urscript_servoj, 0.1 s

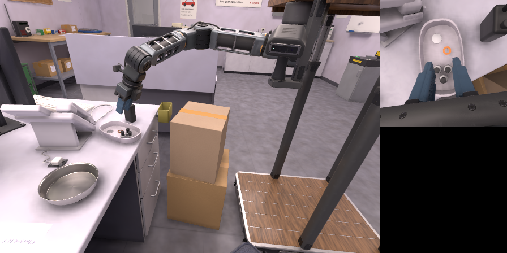R joints 15 96 -103 79 72 -76 -92, 993 192 128, 41 -14 -90, -33 -94 -1, 30. Torso joints 181. Camera 677 890 452, 5 -87 -48, -100 -8 4
servoj([0.2689, 1.6779, -1.7948, 1.3837, 1.2579, -1.3242, -1.6097])
rq_move(174)
set_torso([0.181])

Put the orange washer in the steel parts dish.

servoj([0.2667, 1.6712, -1.7972, 1.3758, 1.2533, -1.3190, -1.6109])
